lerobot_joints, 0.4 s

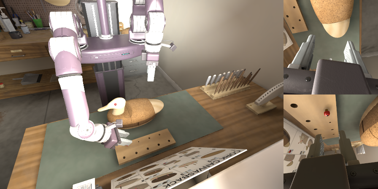R joints 2 76 18 51 -123 -55 -135, 556 -54 92, -1 69 -72, -100 0 1, 32. L joints -12 25 -1 123 -1 34 -100, 397 120 310, 0 1 -100, -92 39 0, 59. Torso joints 859. Base. Camera 871 -131 644, -69 31 -65, 37 93 4
{"right_j1.pos": 2.2, "right_j2.pos": 76.0, "right_j3.pos": 17.9, "right_j4.pos": 50.6, "right_j5.pos": -122.8, "right_j6.pos": -55.4, "right_j7.pos": -134.5, "right_grip.pos": 34, "left_j1.pos": -11.9, "left_j2.pos": 24.5, "left_j3.pos": -1.4, "left_j4.pos": 122.5, "left_j5.pos": -0.6, "left_j6.pos": 34.3, "left_j7.pos": -100.4, "left_grip.pos": 63, "t1.pos": 858.9, "forward.pos": 0.0, "left.pos": 0.0, "turn_left.pos": 0.0}

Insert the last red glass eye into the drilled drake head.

{"right_j1.pos": 2.1, "right_j2.pos": 83.2, "right_j3.pos": 16.9, "right_j4.pos": 45.3, "right_j5.pos": -121.1, "right_j6.pos": -54.1, "right_j7.pos": -136.1, "right_grip.pos": 34, "left_j1.pos": -11.8, "left_j2.pos": 24.5, "left_j3.pos": -1.4, "left_j4.pos": 122.6, "left_j5.pos": -0.5, "left_j6.pos": 34.3, "left_j7.pos": -100.4, "left_grip.pos": 63, "t1.pos": 858.9, "forward.pos": 0.0, "left.pos": 0.0, "turn_left.pos": 0.0}
